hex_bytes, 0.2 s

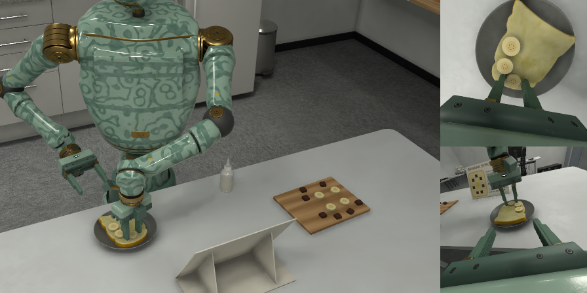R -333 1092 1406, 61 31 -73, -76 -1 -65, 80. L -193 1136 1251, -1 100 0, 68 1 73, 35. Base. Camera 1176, 3 55 83, 100 -6 0

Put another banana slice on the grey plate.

80080080080080080046B7DB85B72B800800800AE9800800800
